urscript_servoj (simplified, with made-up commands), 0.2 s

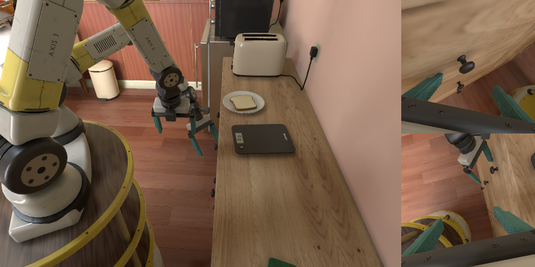R joints -33 29 -9 129 17 15 126, 463 62 883, 11 21 -97, 89 -46 0, 110. L joints 32 70 17 91 27 21 -122, 638 168 644, 20 -52 -83, -93 -36 0, 110. Camera 287 -640 1453, 28 72 -63, 93 -38 -2
right: servoj([-0.5766, 0.5088, -0.1592, 2.2566, 0.3030, 0.2687, 2.1987])
right: rq_move(0)
left: servoj([0.5643, 1.2266, 0.2989, 1.5926, 0.4799, 0.3637, -2.1310])
left: rq_move(1)

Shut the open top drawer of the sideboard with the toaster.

right: servoj([-0.5777, 0.5086, -0.1590, 2.2572, 0.3033, 0.2683, 2.1990])
left: servoj([0.5663, 1.2266, 0.3009, 1.5928, 0.4769, 0.3672, -2.1358])
left: rq_move(0)
